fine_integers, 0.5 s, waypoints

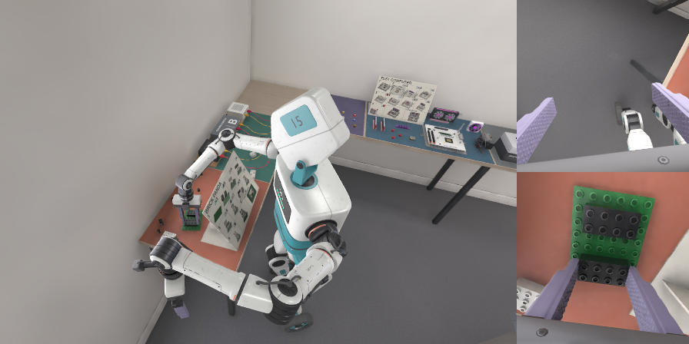R 533 -213 838, 3 17 -99, -98 21 0, 62. L 532 255 1148, 0 0 -100, 0 -100 0, 128. Base. Camera 400 601 2029, -17 -67 -73, -98 21 4
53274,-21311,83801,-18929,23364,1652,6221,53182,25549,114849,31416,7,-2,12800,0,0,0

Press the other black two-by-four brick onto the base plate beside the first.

53329,-21314,82284,-18920,23354,1636,5221,53186,25549,114849,31415,7,-2,12800,-3,2,2
